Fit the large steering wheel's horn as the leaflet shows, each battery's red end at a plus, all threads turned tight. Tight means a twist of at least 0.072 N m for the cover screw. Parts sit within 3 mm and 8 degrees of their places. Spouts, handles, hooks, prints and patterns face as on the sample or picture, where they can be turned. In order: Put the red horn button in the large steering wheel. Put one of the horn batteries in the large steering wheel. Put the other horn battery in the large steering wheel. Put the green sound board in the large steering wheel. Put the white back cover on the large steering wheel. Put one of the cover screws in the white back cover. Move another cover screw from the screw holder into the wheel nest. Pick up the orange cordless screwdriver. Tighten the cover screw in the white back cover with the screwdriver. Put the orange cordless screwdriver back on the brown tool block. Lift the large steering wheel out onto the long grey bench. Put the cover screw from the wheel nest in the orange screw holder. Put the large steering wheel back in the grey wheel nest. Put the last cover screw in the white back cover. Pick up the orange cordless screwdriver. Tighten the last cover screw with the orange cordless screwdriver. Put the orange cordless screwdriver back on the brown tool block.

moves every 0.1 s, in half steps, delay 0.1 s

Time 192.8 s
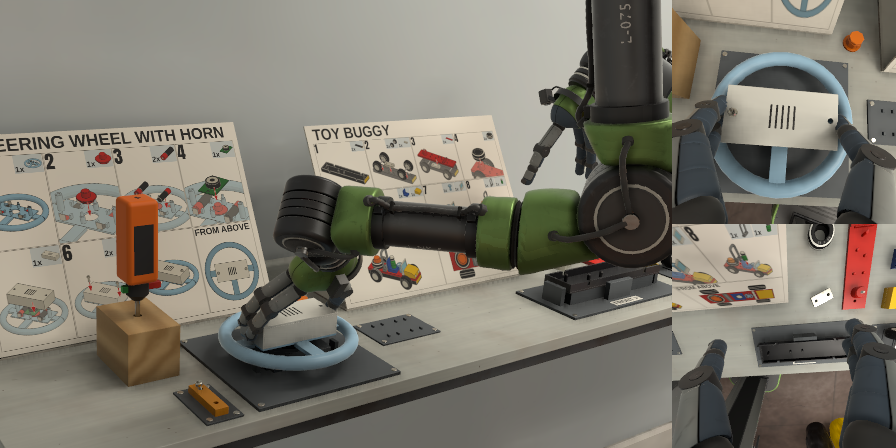C516 R601578629491599512580500560126t500425646i512574647m488574647e649540553 L494612529466582547581500559110t500562646i512435647m488435647e580551466

L501510499
L501508499
L503508497
L501506499
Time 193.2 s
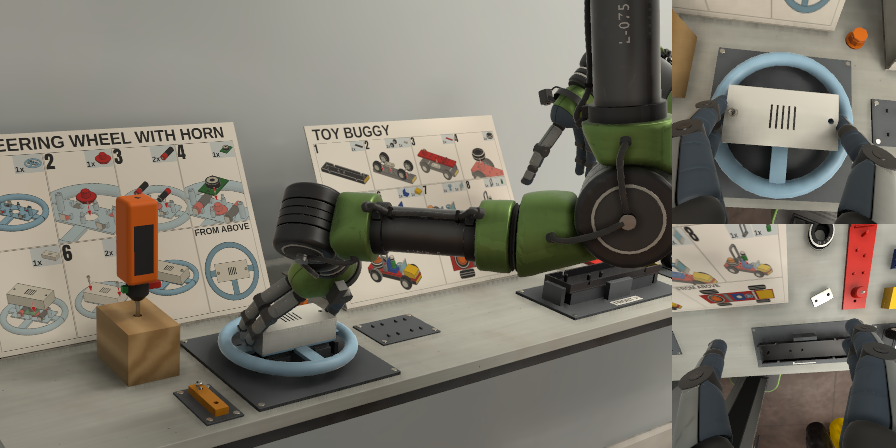C516 R601578629491599512580500560126t500425646i512574647m488574647e649540553 L494614529466581547581500559110t500562646i512435647m488435647e579551466

L503506497
hold
L501502499
hold
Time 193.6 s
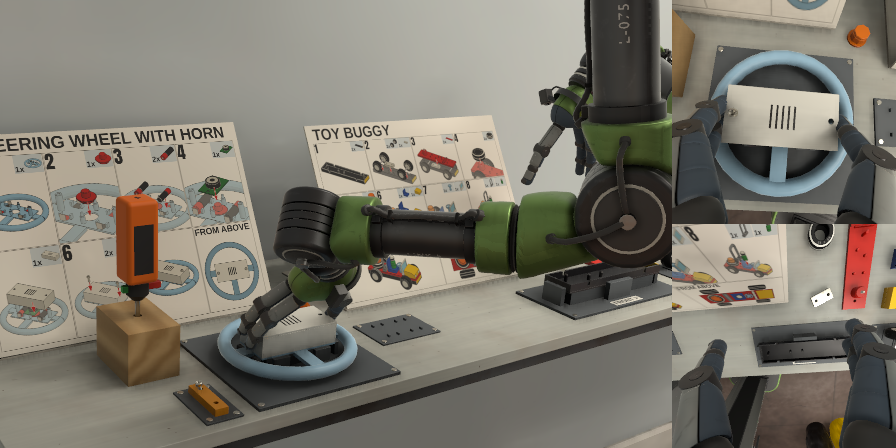C516 R601578629491599512580500560126t500425646i512574647m488574647e649540553 L494615529466581547581500559110t500562646i512435647m488435647e579551466

hold
L501498499
L501498499500500500500
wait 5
L501496496
hold
hold
